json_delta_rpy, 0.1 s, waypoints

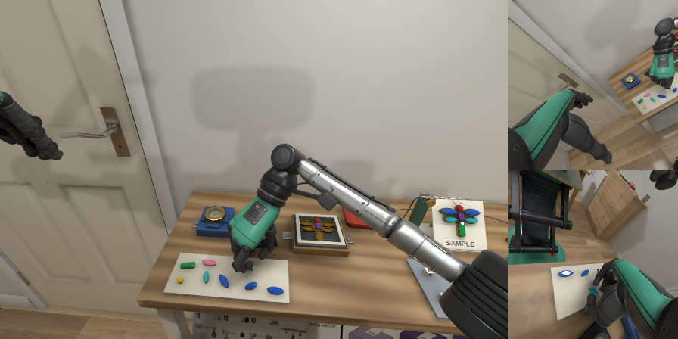R 487 32 22, 1 0 -100, -71 70 -1, 8, tips 18 31 107, 18 63 108, 7 43 74, -10 40 66, -22 39 59. L 380 300 297, 0 0 -100, -100 0 0, 96, tips 15 12 123, 21 -106 124, 4 -106 125, -13 -107 122, -28 -104 102. Base. Camera 182 6 435, 85 7 -52, 7 -100 -1

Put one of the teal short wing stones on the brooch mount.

{"right": {"position": {"x": 3.0, "y": 12.5, "z": -16.8}, "rotation": {"roll": -0.1, "pitch": 0.2, "yaw": -1.2}, "grip": 0.07, "thumb": {"thumb_x": 0.1, "thumb_y": 0.2, "thumb_z": 0.3}, "index": {"index_x": 0.1, "index_y": -0.5, "index_z": 0.0}, "middle": {"middle_x": 0.0, "middle_y": 0.1, "middle_z": 0.2}, "ring": {"ring_x": 0.0, "ring_y": 0.0, "ring_z": -0.8}, "little": {"little_x": 0.3, "little_y": -0.6, "little_z": -0.8}}, "left": {"position": {"x": 0.8, "y": 0.1, "z": 0.0}}, "base": {"forward": 0.2, "left": -0.4, "turn_left": 0.0}}
